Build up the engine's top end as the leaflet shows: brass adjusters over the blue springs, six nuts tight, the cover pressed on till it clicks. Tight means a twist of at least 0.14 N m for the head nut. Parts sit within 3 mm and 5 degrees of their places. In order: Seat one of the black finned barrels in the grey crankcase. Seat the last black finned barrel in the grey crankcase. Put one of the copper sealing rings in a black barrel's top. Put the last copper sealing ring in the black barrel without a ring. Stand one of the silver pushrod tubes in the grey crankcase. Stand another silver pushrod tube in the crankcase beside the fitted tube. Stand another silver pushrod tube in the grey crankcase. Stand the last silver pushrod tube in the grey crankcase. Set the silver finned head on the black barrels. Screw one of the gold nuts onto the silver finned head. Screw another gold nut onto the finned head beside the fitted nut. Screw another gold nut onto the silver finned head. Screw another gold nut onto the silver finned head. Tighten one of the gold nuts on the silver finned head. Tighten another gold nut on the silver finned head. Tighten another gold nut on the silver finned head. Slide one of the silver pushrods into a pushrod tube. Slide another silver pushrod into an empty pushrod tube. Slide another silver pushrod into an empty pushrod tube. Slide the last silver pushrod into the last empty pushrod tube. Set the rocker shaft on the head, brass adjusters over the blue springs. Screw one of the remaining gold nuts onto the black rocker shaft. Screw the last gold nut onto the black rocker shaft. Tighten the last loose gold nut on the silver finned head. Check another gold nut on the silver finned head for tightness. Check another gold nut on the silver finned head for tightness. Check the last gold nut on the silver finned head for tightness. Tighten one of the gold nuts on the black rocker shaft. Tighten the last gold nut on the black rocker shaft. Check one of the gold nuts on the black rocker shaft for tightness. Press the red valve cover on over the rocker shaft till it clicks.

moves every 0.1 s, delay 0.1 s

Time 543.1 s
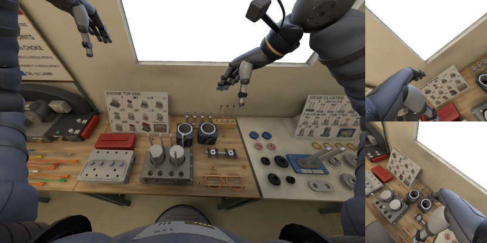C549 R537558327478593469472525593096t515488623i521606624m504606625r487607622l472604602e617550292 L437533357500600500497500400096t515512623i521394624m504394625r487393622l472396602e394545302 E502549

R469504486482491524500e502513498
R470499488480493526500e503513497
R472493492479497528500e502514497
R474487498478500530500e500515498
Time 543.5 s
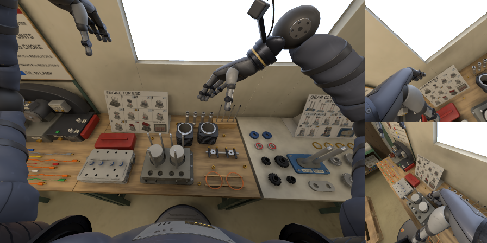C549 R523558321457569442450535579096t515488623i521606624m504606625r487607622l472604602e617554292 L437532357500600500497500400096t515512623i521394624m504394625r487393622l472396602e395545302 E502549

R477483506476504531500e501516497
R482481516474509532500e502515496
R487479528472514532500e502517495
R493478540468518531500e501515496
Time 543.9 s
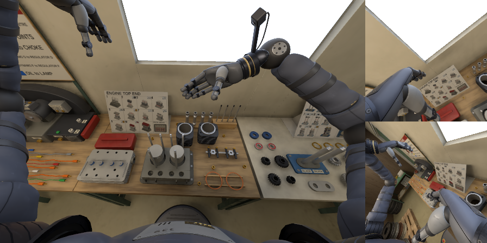C549 R512550322433520429437535569096t515488623i521606624m504606625r487607622l472604602e618561291 L437532357500600500497500400096t515512623i521394624m504394625r487393622l472396602e395545302 E502549

R497480551462522530500e498515498
R502484559455524528500e497516499
R506490564450523526500e495514501
R509500565447521526500e493513503
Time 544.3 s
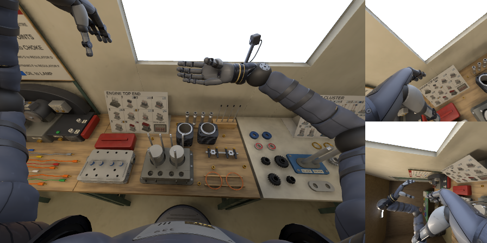C549 R509539344420454461441546566096t515488623i521606624m504606625r487607622l472604602e617568290 L437532357500600500497500400096t515512623i521394624m504394625r487393622l472396602e394545302 E502549

R513513564444520526500
R517530561442519526500
R519545554442518526500
R519558545443518525500
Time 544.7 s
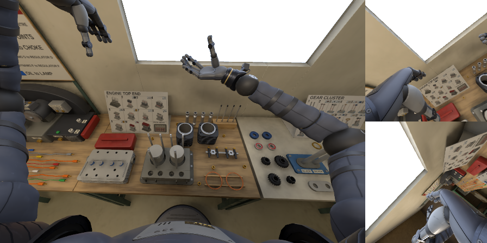C549 R516543375444425536435566537096t515488623i521606624m504606625r487607622l472604602e614573291 L437532357500600500497500400096t515512623i521394624m504394625r487393622l472396602e394545302 E502549

R519563535443519525500
R519563525444520526500
R519554515447522527500
R518543508450523528500e491500508
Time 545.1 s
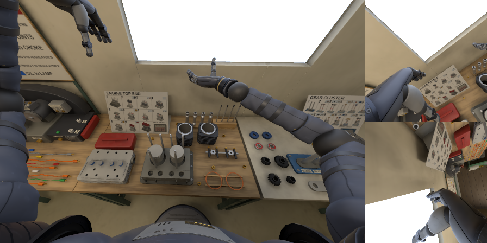C549 R526571393486470594416554505096t515488623i521606624m504606625r487607622l472604602e610576293 L437532357500600500497500400096t515512623i521394624m504394625r487393622l472396602e394545302 E502549

R518534501454524527500e492494509
R519527496456525525500e493491509
R519524491458523521500e492493509
R517520487462519515500e493495507
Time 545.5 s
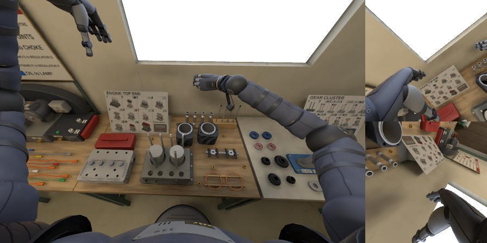C549 R535590395519540590403521511096t515488623i521606624m504606625r487607622l472604602e607575297 L437532357500600500497500400096t515512623i521394624m504394625r487393622l472396602e394545302 E502549

R514517484467513511500e494495506
R510512482471508509500e496496504
R508507480474504508500
R505504480476501508500
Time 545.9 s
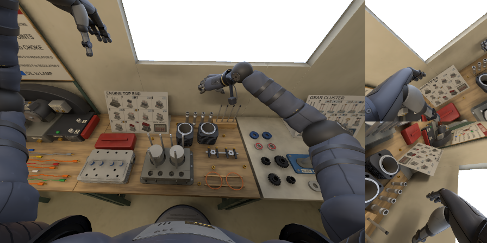C549 R542599387523582553403511524096t515488623i521606624m504606625r487607622l472604602e604573299 L437532357500600500497500400096t515512623i521394624m504394625r487393622l472396602e394545302 E502549

R503500481478500508500
R501498481481499507500
R500495482483498507500
R499494484485498506500
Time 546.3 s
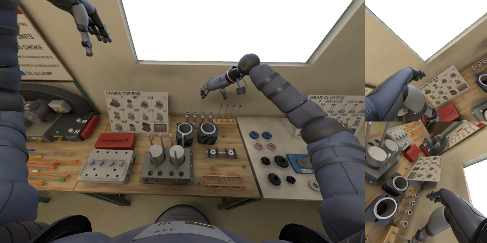C549 R543600377512596524402507521096t515488623i521606624m504606625r487607622l472604602e603572300 L437532357500600500497500400096t515512623i521394624m504394625r487393622l472396602e394545302 E502549

R499493486488498506500
R500494488491498505500
R500495491492498504500
R500496494494498503500
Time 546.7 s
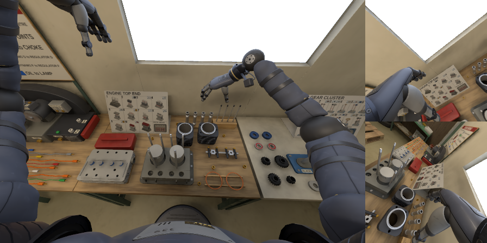C549 R542598370503600506401502516096t515488623i521606624m504606625r487607622l472604602e602571301 L437532357500600500497500400096t515512623i521394624m504394625r487393622l472396602e395545302 E502549

R500497496
R500499498499499501500
R500500499499500500500
hold
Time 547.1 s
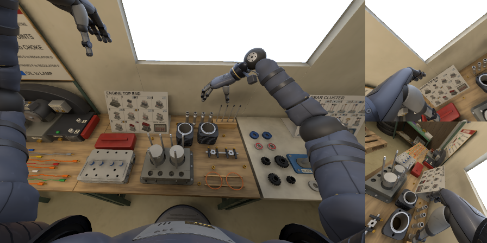C549 R542596368500600500401500514096t515488623i521606624m504606625r487607622l472604602e602571301 L437532357500600500497500400096t515512623i521394624m504394625r487393622l472396602e395545302 E502549

hold
hold
Rr500498500
Ri501500500m501500500r500475500l501490505
Ri502500500m502500500r501445484l504460505
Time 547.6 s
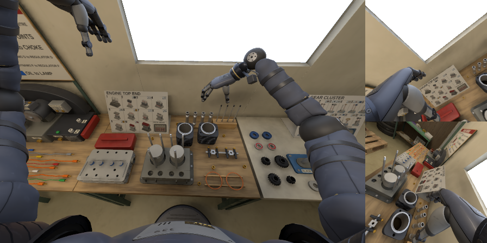C549 R542597368500600500401500515096t515488623i521606624m504606625r488604622l472604602e602571301 L437532357500600500497500400096t515512623i521394624m504394625r487393622l472396602e394545302 E502549

Ri502500500r502443458l507439483
Rr502465448l506451456
Rr501490464l503479458
Rr501499486l500497478
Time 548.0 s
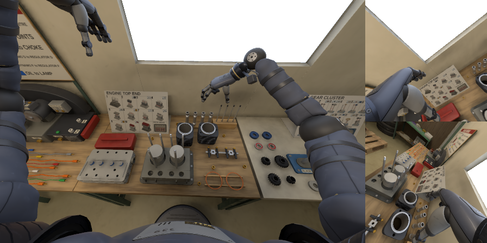C549 R542596368500600500401500515096t515488623i523606624m506606625r490540574l479538574e602571301 L437532357500600500497500400096t515512623i521394624m504394625r487393622l472396602e394545302 E502549

Rl500501492
R500503499r500500499
R500516499l500501497
R500531500
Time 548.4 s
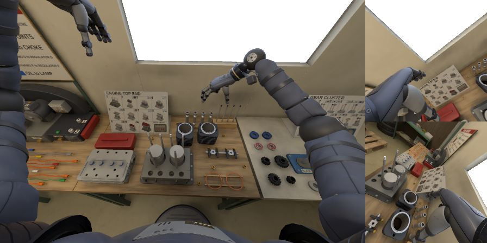C549 R542598368500600500401500515096t515488623i523606624m506606625r490540566l479539561e602571301 L437532357500600500497500400096t515512623i521394624m504394625r487393622l472396602e395545302 E502549

R500544500
R500550500
R500552500
R500552500
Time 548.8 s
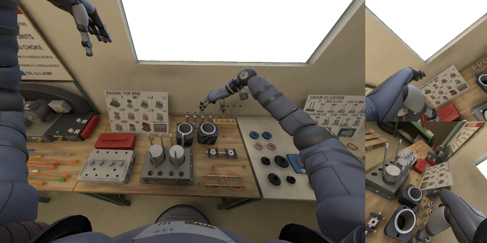C549 R542617368500600500401500515096t515488623i523606624m506606625r490540566l478539559e601579299 L437532357500600500497500400096t515512623i521394624m504394625r487393622l472396602e394545302 E502549

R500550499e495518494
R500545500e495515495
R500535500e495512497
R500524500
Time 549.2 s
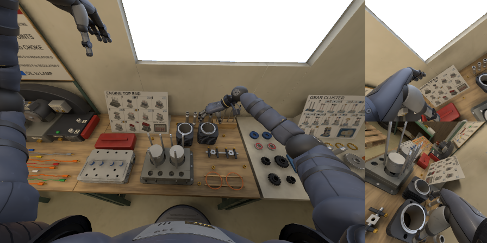C549 R542637368500600500401500515096t515488623i523606624m506606625r490540566l478539559e599587296 L437532357500600500497500400096t515512623i521394624m504394625r487393622l472396602e394545302 E502549

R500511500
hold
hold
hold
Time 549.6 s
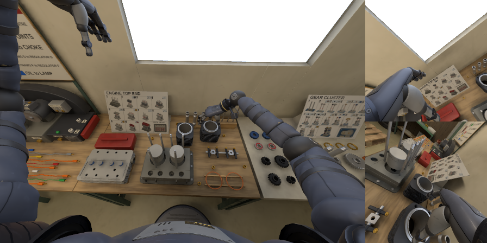C549 R542642368500600500401500514096t515488623i523606624m506606625r490540566l478539559e598590296 L437532357500600500497500400096t515512623i521394624m504394625r487393622l472396602e395545302 E502549

hold
R509501507500499501500
R518501514
R521501517500499500500
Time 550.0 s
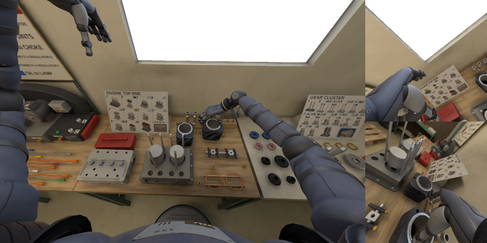C549 R545642370500600500401500514096t515488623i523606624m506606625r490540566l478539559e597589296 L437532357500600500497500400096t515512623i521394624m504394625r487393622l472396602e395545302 E502549

R519502516
R512501510501499500500
hold
hold
